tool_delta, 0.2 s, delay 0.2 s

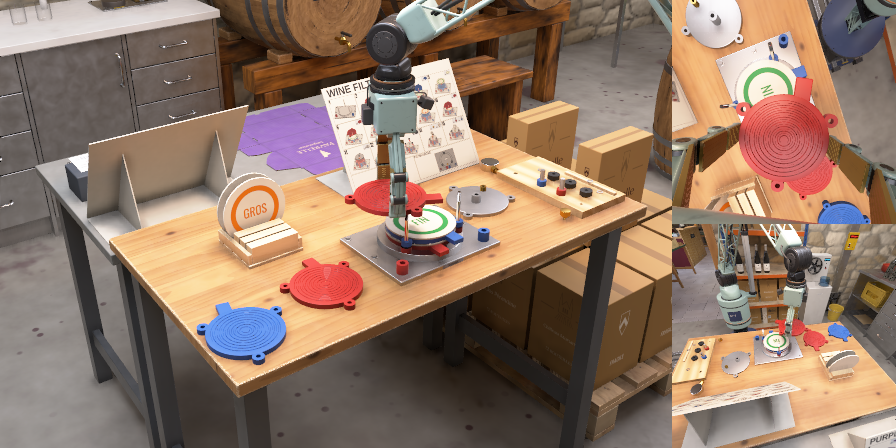R 100 761 1498, 0 100 0, 11 0 -99, 155. Camera 899, -1 48 88, 100 2 0

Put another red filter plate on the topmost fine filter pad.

R542472501500501565485
